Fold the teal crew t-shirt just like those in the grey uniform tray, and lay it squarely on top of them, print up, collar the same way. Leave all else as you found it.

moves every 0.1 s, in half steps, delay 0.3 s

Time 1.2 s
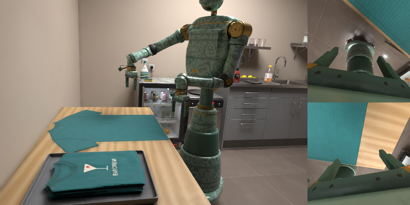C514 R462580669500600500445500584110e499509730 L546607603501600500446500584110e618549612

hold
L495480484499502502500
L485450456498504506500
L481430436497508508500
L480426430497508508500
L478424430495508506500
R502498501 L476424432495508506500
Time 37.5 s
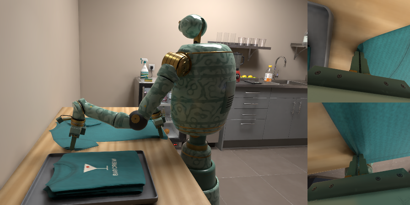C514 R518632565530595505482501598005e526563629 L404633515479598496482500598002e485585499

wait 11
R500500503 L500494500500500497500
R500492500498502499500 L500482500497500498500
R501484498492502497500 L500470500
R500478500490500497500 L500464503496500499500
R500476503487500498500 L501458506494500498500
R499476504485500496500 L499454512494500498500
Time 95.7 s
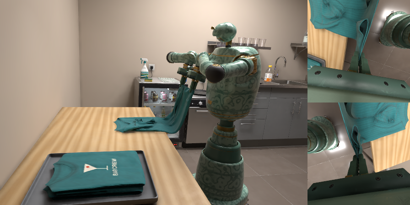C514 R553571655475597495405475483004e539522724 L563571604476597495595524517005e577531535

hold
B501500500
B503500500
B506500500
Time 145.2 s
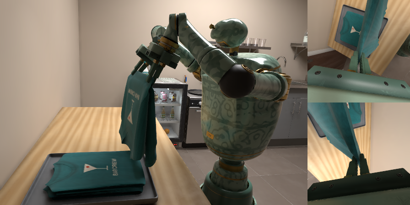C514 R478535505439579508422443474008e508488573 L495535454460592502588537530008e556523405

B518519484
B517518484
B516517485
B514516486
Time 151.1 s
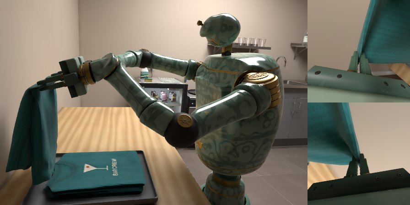C514 R401537473403526495475403494008e487518541 L412537421405528490527596506007e518554390

R486500495 L486500495498500509500
R492498497499498504500 L492500497
R496496499 L497498498500498503500
R499498502
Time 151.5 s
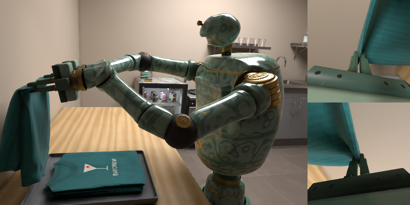C514 R395538471402519493482402496008e487522537 L407538419402519489519598504007e518555391

hold
hold
hold
hold
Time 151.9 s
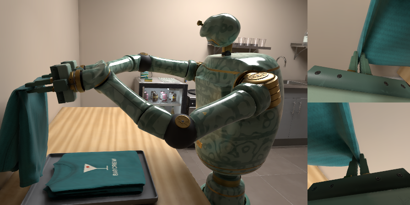C514 R394538471402517492483402496008e487522536 L406538419402518488517598504007e518556392

hold
hold
R503496502
hold
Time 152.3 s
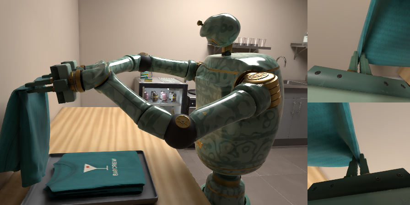C514 R394538471402517492483402496008e487522536 L406538419402518488517598504007e518556392

hold
hold
hold
hold
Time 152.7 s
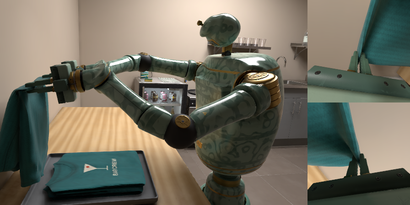C514 R394538471402517492483402496008e487522537 L406538419402518488517598504007e518556392

hold
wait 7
R510504500500502500500 L510504503
R519510502e500496507 L522508504500500500500
R526516505500502497500 L529514505500500497500
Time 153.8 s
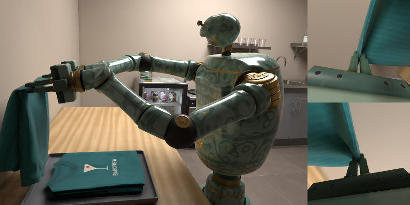C514 R394538471402517492483402496008e487522537 L406538419402518488517598504007e518556392

R532516507501502496500 L532516507501500496500
R538520509501502496500 L537518508501500496500
R540522510501502496500 L540522507501500496500
R544524508502502494500 L541524509502500494500
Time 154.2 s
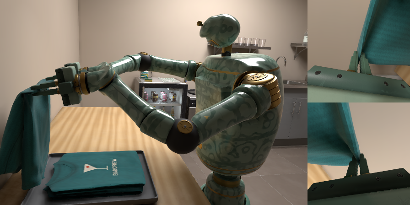C514 R398541471402519493481402496008e486522538 L410541420402519489519598504007e519558390

R546526509502502494500 L546528509502500494500
R547530511502504494500 L547530511502500494500
R549532512502504494500e499506514 L550532510502502494500
R552534511502504494500e500504513 L552534511502502494500
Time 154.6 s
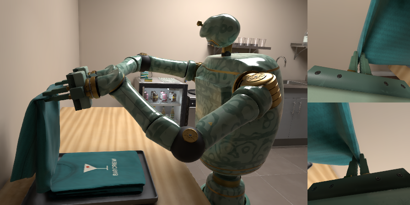C514 R406546473403523494477403495008e486523543 L418546421403523489523597505007e523563387

R553534513503504492500 L553536513502502494500
R553536513503506492500 L553536513500502493500
R554538511503506492500 L554538511502502491500
R556538512503506492500 L554538511503502492500
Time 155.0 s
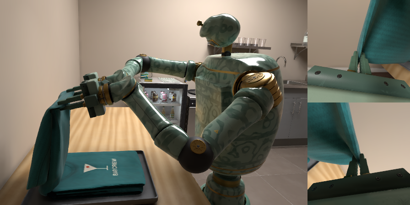C514 R417553476404527497473404494008e486524546 L428553424404527491527596506007e528568385

R556538512503506492500 L555538514503500492500
R555540514502506494500e499516502 L555538514502500494500
R553540513504506495500 L553540513500500493500
R552540511505506494500 L552542511502500491500
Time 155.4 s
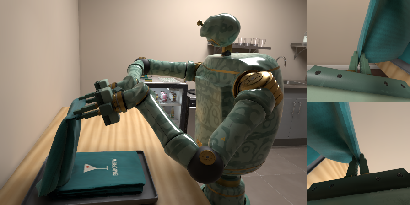C514 R428561478406533501467406493008e486528548 L440561426406533493532594507007e534574382

R550540510503506492500 L549540512502500491500
R549540512503504492500 L549540512502500491500
R546542512503502492500 L546542512502500494500e528516493
R543540510503502492500 L543540510502500494500e528514493
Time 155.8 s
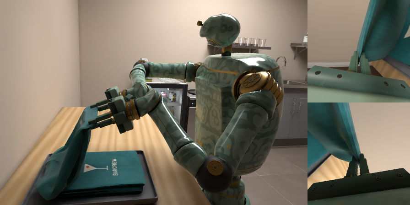C514 R439570481407537506463408492008e485532548 L450570429408538493537592508007e540580381

R540540510500502493500 L540538507502500494500
R537536508502500494500 L537536508500500493500
R534534508501500496500e501516498 L534536508500500493500
R530532507501500496500 L530532507
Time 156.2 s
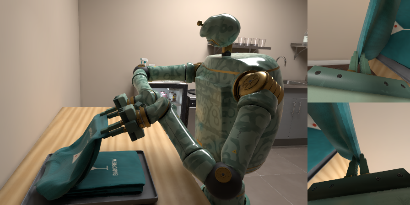C514 R449579483410542508457410491008e486539548 L461579431410543494542590510007e548584380

R526530505501500496500 L526528505501500496500
R524524505501502496500 L522524504501500496500
R519518504501502496500 L518520503501500496500
R512512501 L510512503
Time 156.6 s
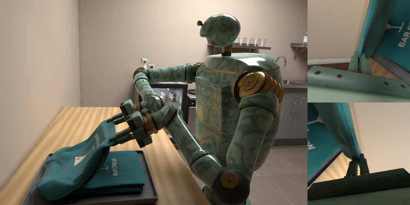C514 R455586485411545508455411490008e486543548 L467586433411546494545589510007e553587380

R504504501
L502500501
hold
hold
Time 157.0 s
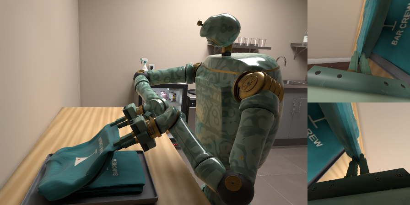C514 R458589485412546509453412490008e486545547 L469589433412548494547588510007e555588380

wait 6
R503502502501498498500 L504502501
R509508504 L510508503501500498500
R514514505 L514514505
R516518505 L516518505501500498500
R520522507500500497500 L518522506
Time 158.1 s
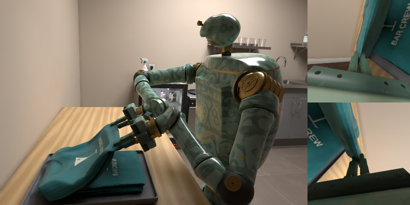C514 R458589485412547508453413489008e486545548 L469589433412548494547588510007e555588380

R522528507 L522528507500500497500
R524532508501502498500 L524530508500500497500
R527534508502502497500e505520494 L525532507501502496500
R528536509e504518495 L525536507
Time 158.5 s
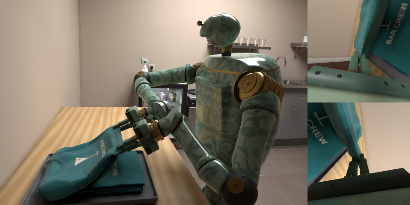C514 R461593486412547508452413489008e487547548 L472593434413549495548587511007e558590380

R528538509501500496500 L527538508501500496500
R528540509 L527540508
R528538509501502496500 L527540508501502496500
R530540507501502496500 L525540507
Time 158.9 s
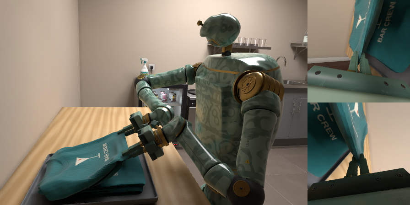C514 R466600488413549509450414489008e488552547 L477600436414551496550586511007e562591379

R527540508501502496500 L525540507502502497500
R527538508 L525540507501500496500e518502496
R527536508501500496500 L525536507
R525532507 L525532507500500497500
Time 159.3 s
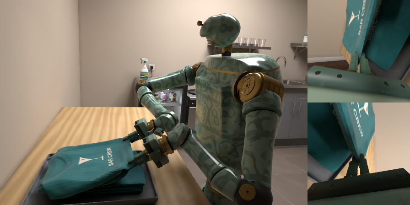C514 R472608490415551510448415489008e490558546 L483609437415553496552585511007e567593379

R524530505 L525530507
R524524505 L521524506501500498500
R521518506e505512496 L519520504
R519516504e504508495 L516514505
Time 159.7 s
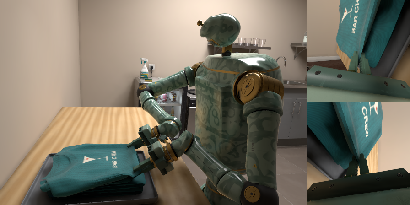C514 R477616491416553510446417488008e492563546 L488616439416555497554583511007e571594379

R516518505501500496500e504510498 L513510502
L506506502
L504504501
hold
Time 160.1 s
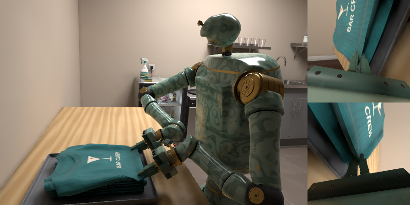C514 R480619492415552510447416489008e493567545 L492620440416555497554583512008e574594379

hold
hold
hold
hold
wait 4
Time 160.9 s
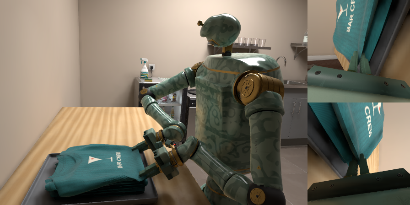C514 R481620492415551510448415489008e494568546 L493621440416554497554584512008e575595379

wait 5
R505504504 L502500501
R505496504502500494508 L500496500500500497508
R503492502 L500494500
R502492501501500496514 L500492500501500498515
R500492500 L500492500
R502492501 L500494500
R506492502500500497500 L508494503500500497500
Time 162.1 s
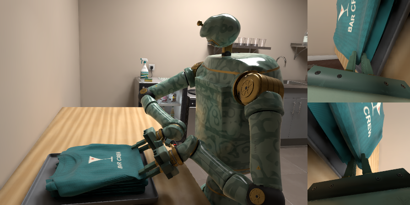C514 R481619492415552510447416488016e493567546 L493620440416555497554583511015e575595379

R515494504499500494500 L516494505499500494500
R522496507499500492500 L525494504500500490500
R526494509500498487500 L530492500501498486500
R527490511499498482500 L533490500502498481500
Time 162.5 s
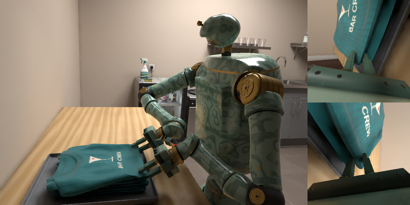C514 R482617492416554510445417488022e493567547 L493619440417556497555583512023e575595379

R524486511498498476500 L531488499501498478500e498506509
R516480512498496473500 L522482494502498474500
R508472513499496472500 L512472491502498471500
R503466512497496470500 L507464490502498471500
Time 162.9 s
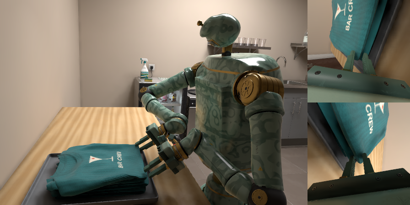C514 R487616494422562509438423488022e493566550 L499617440423563497563577513023e577596380

R500462513497496470500 L503462490500496470500
R495458514497496470500 L498458486500496470500e456526565
R486456512499496472500 L492454484502498471500e437510550
R477456507498496473500 L480452483501500473500e406470499
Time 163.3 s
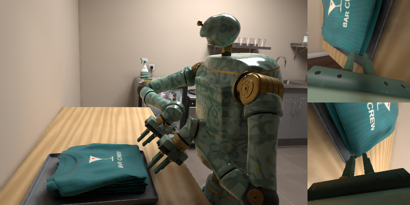C514 R489610496436576506424437487022e491560557 L502612439436577497576563514023e574598385

R470458507498496473500 L468454483501500476500e382418441
R461456505498496473500 L459454479501498473500e382380413
R454456505499496472500 L458454473500496470500e400372424
R451456505497496470500 L456454472503496470500e421380445
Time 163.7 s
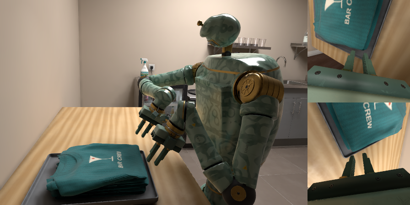C514 R487602499453588503413453485022e491553566 L501603436454589498587546515023e561599392

R450460507497496470500 L455458473503496470500e441394463
R450462507497496470500 L452460474502498471500e451404478
R448464506498496473500 L452460474503498472500e457410487
R448468506499498482500 L452464474503498480500e468426493
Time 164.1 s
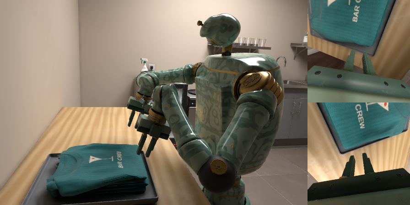C514 R477592500472596500405472483022e491547572 L492593431472596497594528517023e540575378

R445468506499498492500 L451466473e477446497
R446470505 L451468473e484460501
R446474505 L451472473
R446476505 L449474474
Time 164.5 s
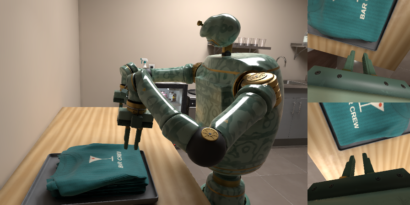C514 R467585501491600498402491481022e490543571 L482586425491600498598509519023e531556374

R449482504502502501500 L451480475
R450484503 L454482478
R454484501 L456484479
R459488501 L462488481
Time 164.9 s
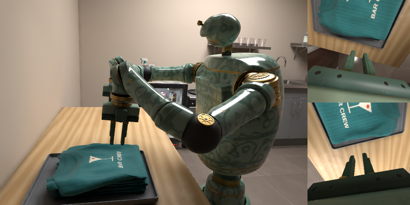C514 R455579502492600498402492480022e489540568 L471580420492600499598508519023e527550376

R463492502 L465492483
R476494502 L477494487
R490496500 L491496496
hold
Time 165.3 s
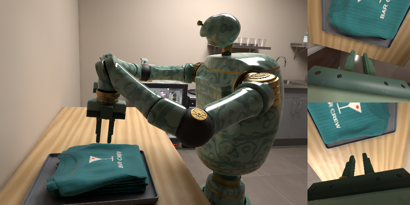C514 R445576502492600498402492481022e488538563 L462577415492600499598508519023e523548379

hold
hold
hold
hold
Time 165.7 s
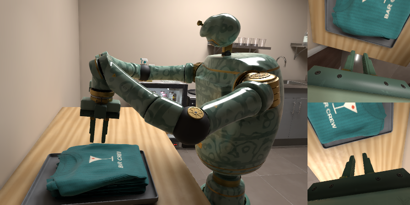C514 R442576502492600498402491481022e487538561 L459576414491600499598509519023e522548381

R501500498
hold
hold
hold
R498504499494512501503 L499504502506488502503
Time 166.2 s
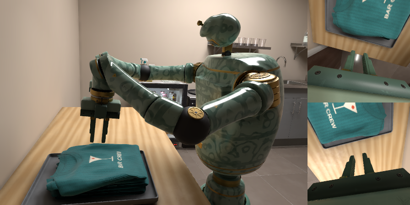C514 R442576502492600498402491481022e487538561 L459576414491600499598509519023e522548381

R496512495486526502506 L495512504512474504506
R493516492483532502500 L491518506516466505500
R492518491483534502503 L491520506518466506503
R489522492483534502500 L489522504518466506500
R489524492483532502500 L488524503516468505503
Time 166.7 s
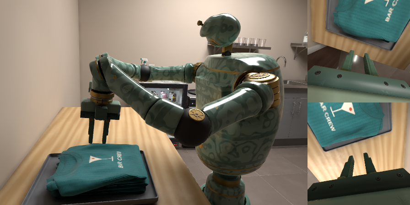C514 R441577501491599495401490490028e488539562 L458577414490599502596509528029e523549380

R487526490483532502500 L486526505516468505500
R486528489483532502506 L485528506518466506504
R486530489483532502500 L484532505518466506500
R486528489483532502500 L484532505516468505503
